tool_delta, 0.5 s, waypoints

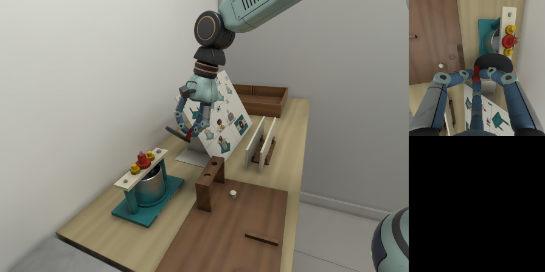R -51 272 538, -29 95 -10, -56 -9 82, 11, tips 0 -15 145, 12 6 144, -11 6 144. Base. Camera 498, -3 48 88, 100 6 0

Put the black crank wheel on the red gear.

R534530498490486411489t500513494i486489490m512490492
